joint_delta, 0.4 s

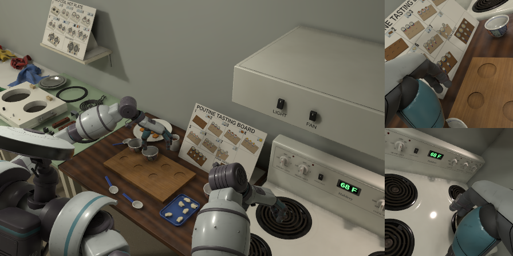R joints 109 122 -55 132 -100 92 -121, 340 -638 328, -1 0 -100, 63 -78 0, 119, tips 21 -14 152, 30 130 154, 6 130 155. L joints 91 28 -54 97 71 -77 -2, 759 -26 127, -1 -1 -100, -50 87 0, 91, tips 21 -2 153, 34 -114 155, 9 -113 155. Torso joints 454. Camera -455 -780 1248, 74 34 -58, 41 -91 -1

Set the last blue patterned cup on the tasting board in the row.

R500500499500500499500500t500500500 L509406453499429504592501t500500500i500501500m500500500
